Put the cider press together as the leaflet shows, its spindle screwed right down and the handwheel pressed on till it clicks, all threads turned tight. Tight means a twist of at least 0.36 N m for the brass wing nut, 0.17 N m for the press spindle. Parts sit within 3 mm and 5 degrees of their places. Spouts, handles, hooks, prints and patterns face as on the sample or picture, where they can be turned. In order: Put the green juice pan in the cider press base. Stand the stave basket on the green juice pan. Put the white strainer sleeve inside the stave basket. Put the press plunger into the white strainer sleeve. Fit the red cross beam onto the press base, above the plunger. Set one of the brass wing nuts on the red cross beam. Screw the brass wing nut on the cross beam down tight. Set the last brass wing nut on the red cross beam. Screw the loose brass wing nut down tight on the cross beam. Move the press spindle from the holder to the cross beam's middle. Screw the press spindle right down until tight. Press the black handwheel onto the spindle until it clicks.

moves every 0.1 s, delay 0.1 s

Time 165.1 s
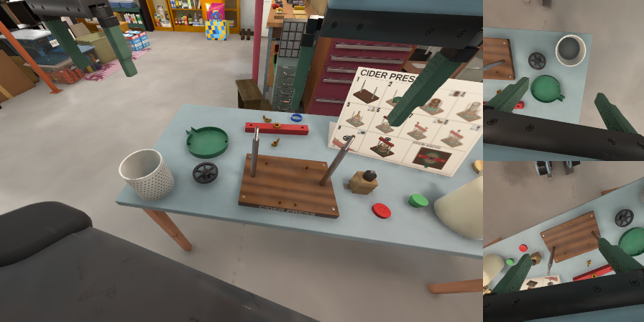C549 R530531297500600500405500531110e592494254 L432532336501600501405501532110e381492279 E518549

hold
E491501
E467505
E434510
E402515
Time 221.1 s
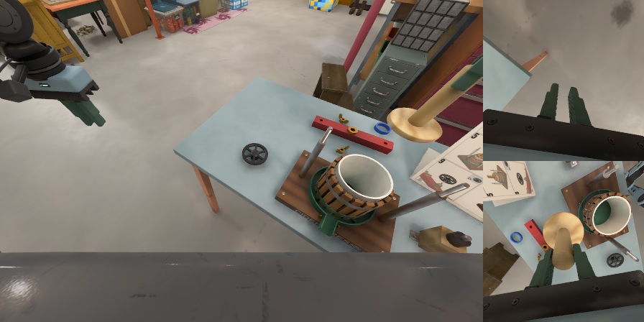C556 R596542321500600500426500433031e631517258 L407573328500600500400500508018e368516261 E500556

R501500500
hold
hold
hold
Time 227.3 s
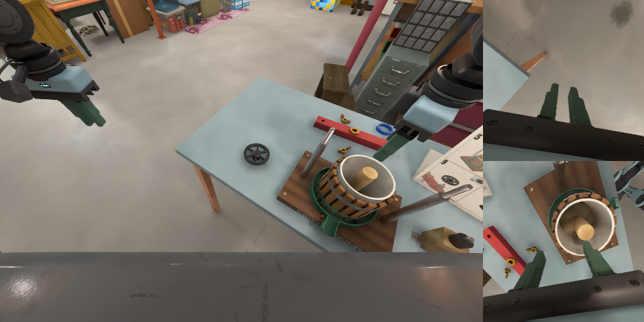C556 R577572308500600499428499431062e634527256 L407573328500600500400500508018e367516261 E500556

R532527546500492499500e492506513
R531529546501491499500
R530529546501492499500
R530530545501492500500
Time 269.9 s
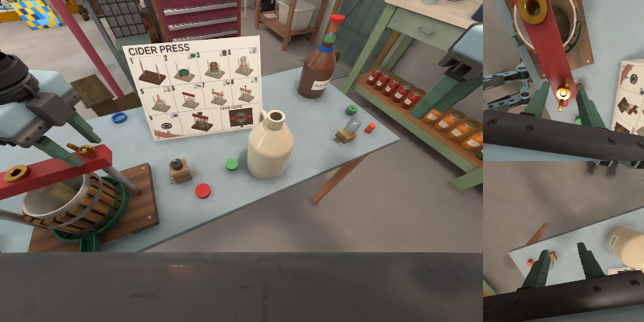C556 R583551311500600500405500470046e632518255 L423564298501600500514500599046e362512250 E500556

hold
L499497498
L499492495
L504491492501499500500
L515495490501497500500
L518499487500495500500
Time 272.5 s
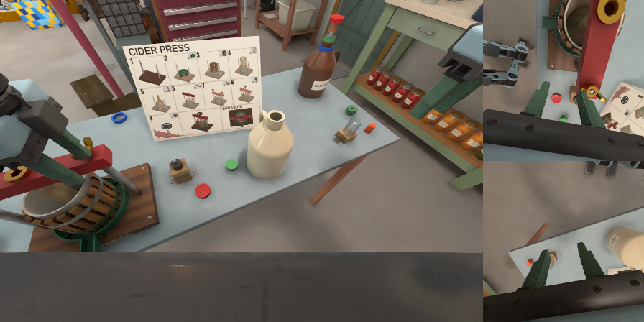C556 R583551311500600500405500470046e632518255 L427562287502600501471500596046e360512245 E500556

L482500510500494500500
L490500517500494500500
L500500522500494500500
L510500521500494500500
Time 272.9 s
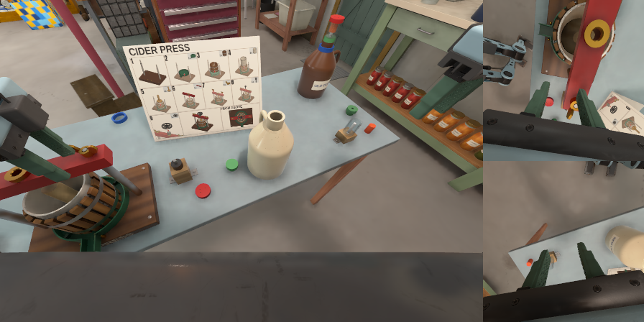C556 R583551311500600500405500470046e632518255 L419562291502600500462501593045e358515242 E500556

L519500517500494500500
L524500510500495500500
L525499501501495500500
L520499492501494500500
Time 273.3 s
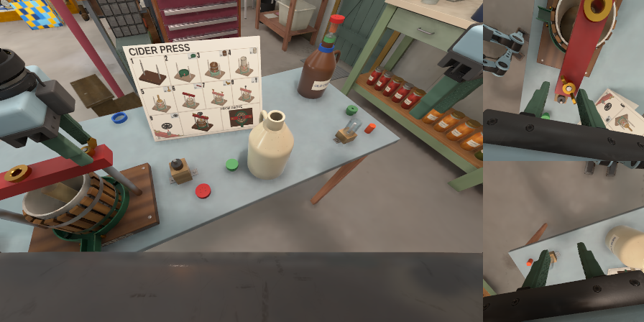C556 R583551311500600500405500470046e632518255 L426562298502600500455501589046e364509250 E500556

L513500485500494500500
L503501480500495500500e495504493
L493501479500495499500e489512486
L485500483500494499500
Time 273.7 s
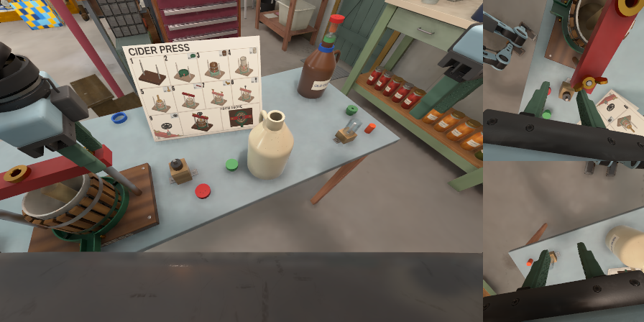C556 R583551311500600500405500469046e632518255 L432562292501600501447500585046e365506251 E500556

L479500490500494500500
L478501499499494500500
L481501508499494500500
L489500516500494500500
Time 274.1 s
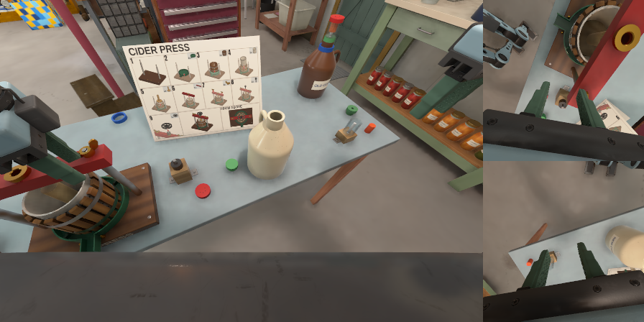C556 R583551311500600500405500470046e632518255 L424562288502600501440501580046e360512243 E500556

L498500522500494501500
L508500524500494501500
L517500521500495500500
L522500513500495500500
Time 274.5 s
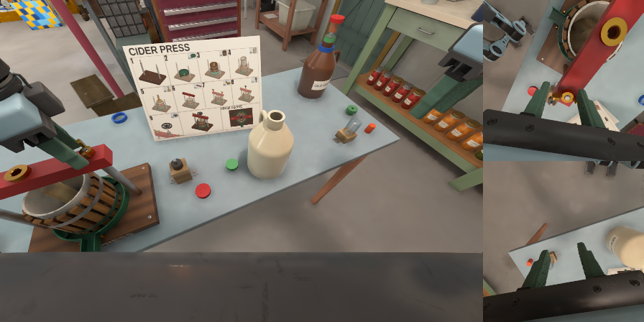C556 R583551311500600500405500470046e632518255 L423562296502600500433501574046e362510247 E500556

L523500504500494500500
L520499494501494500500e508493509
L514500485501495500500e501498501
L505500479500495500500
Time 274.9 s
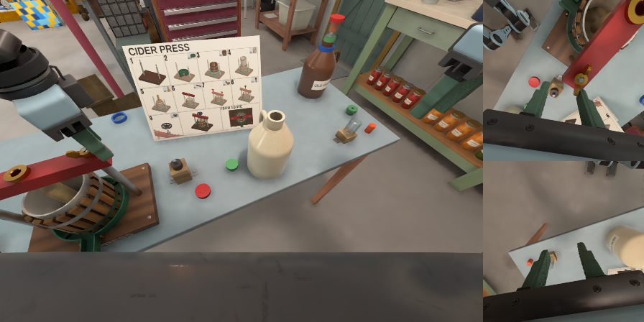C556 R583551311500600500405500469046e632518255 L432562298501600500427501568046e367505254 E500556

L495500478500494499500
L486501481500494499500
L480501487499494500500
L479501497499494500500
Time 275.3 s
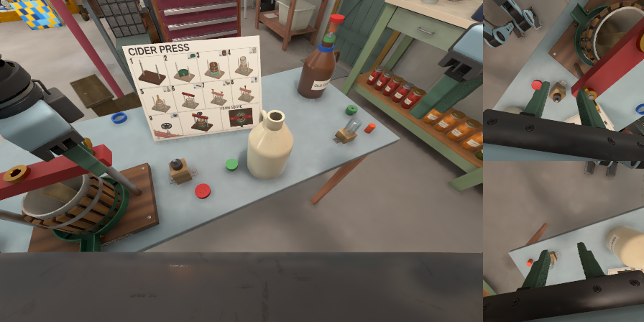C556 R583551311500600500405500470046e632518255 L431562290502600501421501562046e363507248 E500556

L482500508500494500500
L488500516500494500500
L497500522500494500500
L506500524500495501500
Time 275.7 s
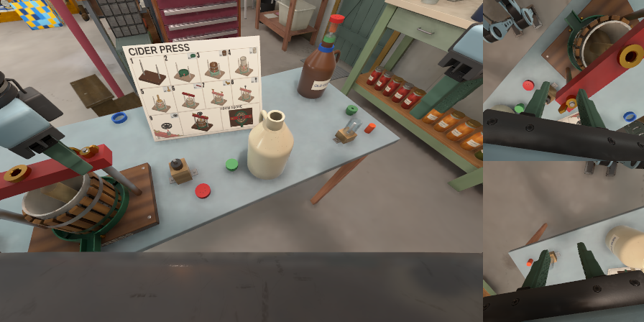C556 R583551311500600500405500470046e632518255 L423562292502600501416502554045e361510245 E500556

L514500522500495501500e514489522
L509501513500496500500
L492503500
L484506493
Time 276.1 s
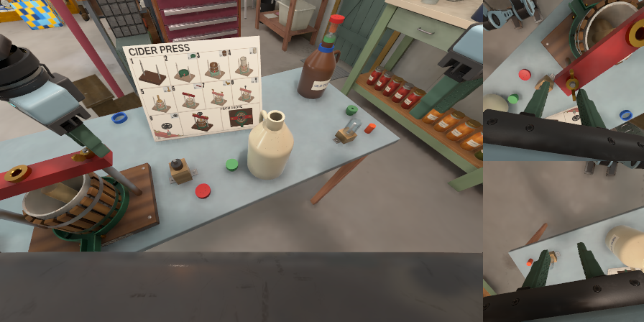C556 R583551311500600500405500470046e632518255 L427563300501600500412501548046e365507252 E500556

L490508495
L498507499500500500500
hold
hold
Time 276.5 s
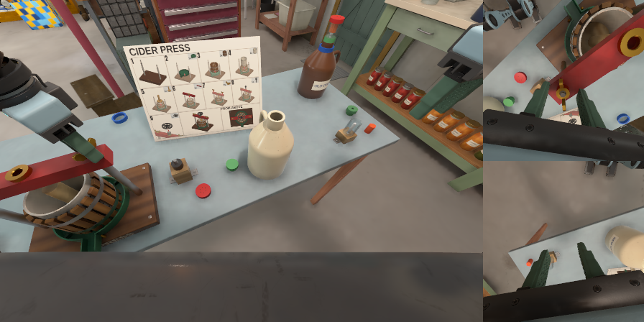C556 R583551311500600500405500470046e632518255 L423566299502600500412501548046e362510249 E500556

hold
hold
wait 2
L501499500
hold
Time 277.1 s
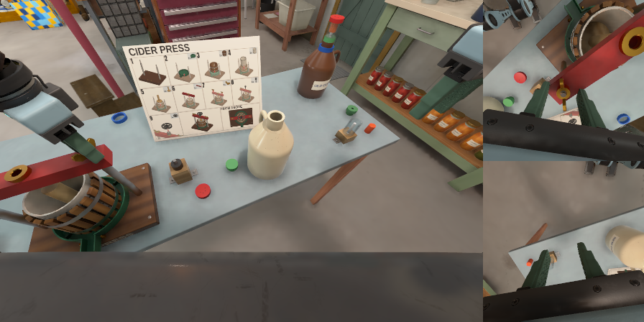C556 R583551311500600500405500470046e632518255 L423566299502600500412501548046e362510248 E500556

hold
hold
L500500500500500500460
L500500500500500500460
L500500500500500500460
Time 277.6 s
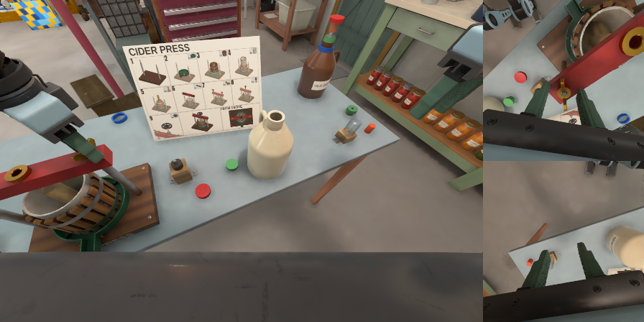C556 R583551311500600500405500469046e632518255 L423566299502600500412501548037e363510249 E500556

L500500500500500500470
hold
hold
L500500500500508500500
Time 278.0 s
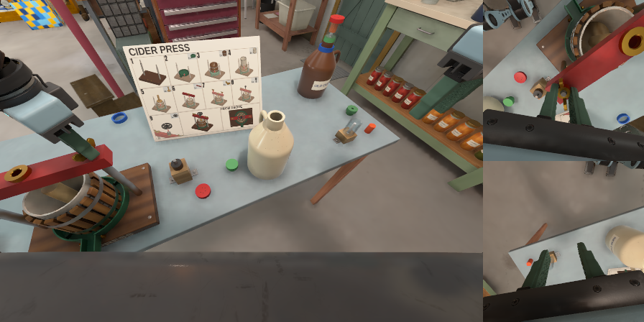C556 R583551311500600500405500470046e632518255 L423566299502600500412501548018e363510249 E500556

L500500500500522500500
L500500500500531500500
L500500500500534500500
L500500500500535500500
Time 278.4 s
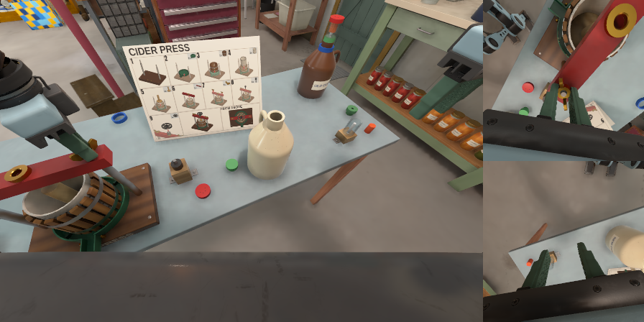C556 R583551311500600500405500469046e632518255 L423566299502600500433501574018e362510249 E500556

L500500500500535500500e499506502
L500500500501535500500
L500500500501535500500
L500500500500536500500
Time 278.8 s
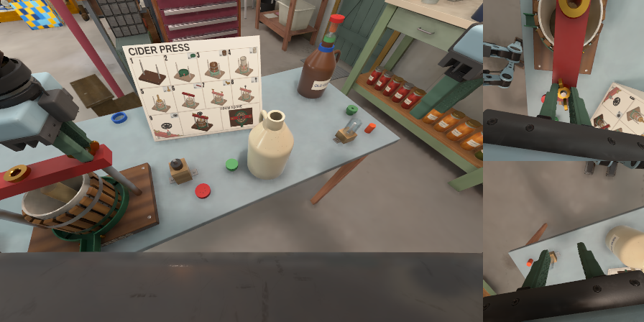C556 R583551311500600500405500470046e632518255 L423565299502600500479500598019e362512249 E500556

L500500500500537500500
L500500500500529500500
L500500500500515500500
hold
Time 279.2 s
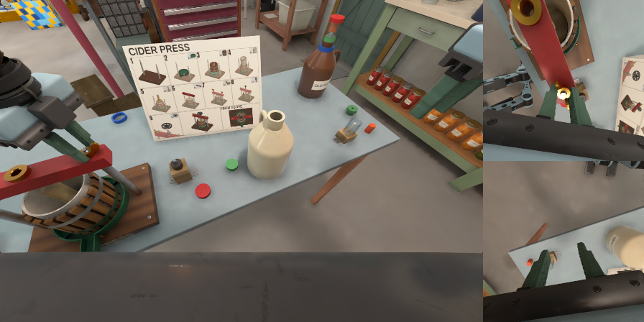C556 R583551311500600500405500470046e632518255 L423565299502600500521500598020e362512249 E500556

L500500500500504500500
hold
L500500500500504500536
hold
hold
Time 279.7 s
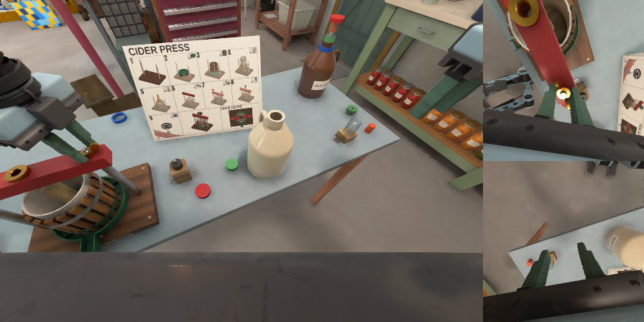C556 R583551311500600500405500469046e632518255 L423565299502600500522500597029e362512249 E500556

hold
hold
hold
L500494500
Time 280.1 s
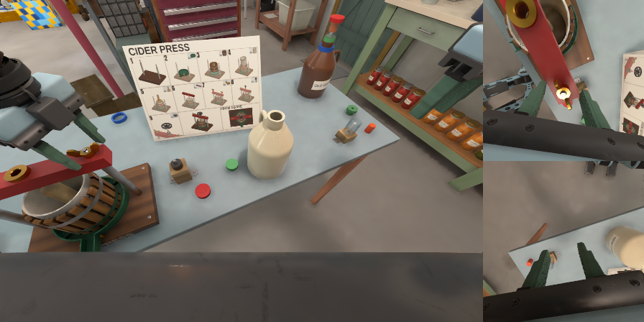C556 R583551311500600500405500469046e632518255 L423565299502600500524500597056e362512249 E500556

L500483500
L502473501501497500500e503493501
L504466502500491500500
L508471505500486500500
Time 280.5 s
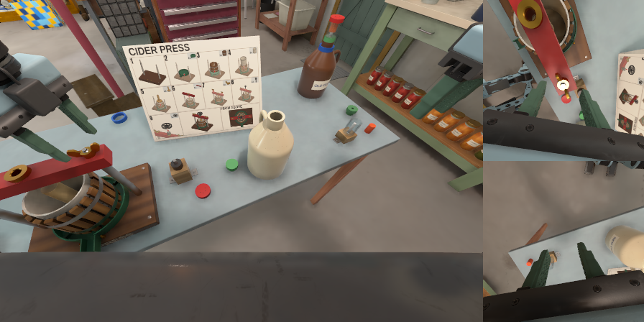C556 R583551311500600500405500470046e632518255 L423557299502600501521499598056e363510249 E500556

L514484509500484501500
L520501513500480501500
L524516516500474500500
L525525516500469500500
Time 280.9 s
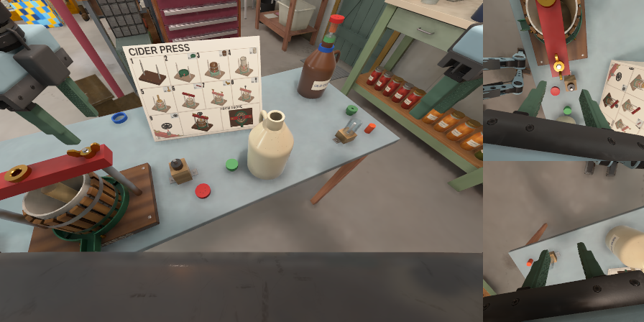C556 R583551311500600500405500470046e632518255 L430553303501600500493500600056e368503254 E500556

L525529516500466500500e519496524
L524531515501465500500e519499524
L522532514501465500500
L521534514501465500500
